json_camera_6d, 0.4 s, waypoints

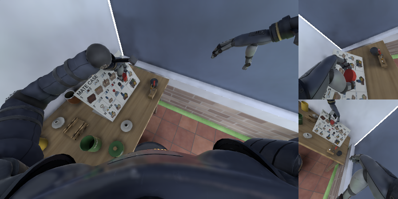R 354 -169 446, 0 50 87, -82 -50 29, 96, tips 15 -20 119, 22 113 120, 4 114 121, -12 115 117, -28 109 99. L -140 -127 534, 0 50 87, -2 87 -50, 35, tips 15 -19 124, 24 -69 126, 6 -70 125, -10 -43 56, -22 -42 51. Base. Head -5 60. Camera 705, 0 -50 -87
{"right": {"position": [0.354, -0.169, 0.446], "rotation": [-0.579, 0.707, -0.406, -0.816, -0.502, 0.288], "gripper": 0.096, "thumb": [0.015, -0.020, 0.119], "index": [0.022, 0.113, 0.120], "middle": [0.004, 0.114, 0.121], "ring": [-0.012, 0.115, 0.117], "little": [-0.028, 0.109, 0.099]}, "left": {"position": [-0.140, -0.127, 0.534], "rotation": [1.000, 0.021, -0.008, -0.022, 0.865, -0.501], "gripper": 0.035, "thumb": [0.015, -0.019, 0.124], "index": [0.024, -0.069, 0.126], "middle": [0.006, -0.070, 0.125], "ring": [-0.010, -0.043, 0.056], "little": [-0.022, -0.042, 0.051]}, "base": [0.000, 0.000, 0.000], "head": [-0.085, 1.047]}

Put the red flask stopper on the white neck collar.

{"right": {"position": [0.352, -0.170, 0.447], "rotation": [-0.578, 0.708, -0.406, -0.816, -0.501, 0.289], "gripper": 0.096, "thumb": [0.015, -0.020, 0.118], "index": [0.022, 0.113, 0.120], "middle": [0.005, 0.114, 0.121], "ring": [-0.012, 0.114, 0.117], "little": [-0.029, 0.112, 0.097]}, "left": {"position": [-0.141, -0.126, 0.534], "rotation": [1.000, 0.020, -0.009, -0.022, 0.865, -0.501], "gripper": 0.020, "thumb": [0.016, -0.033, 0.121], "index": [0.023, -0.063, 0.124], "middle": [0.006, -0.062, 0.122], "ring": [-0.010, -0.043, 0.055], "little": [-0.021, -0.041, 0.052]}, "base": [-0.002, 0.000, 0.094], "head": [-0.085, 1.047]}
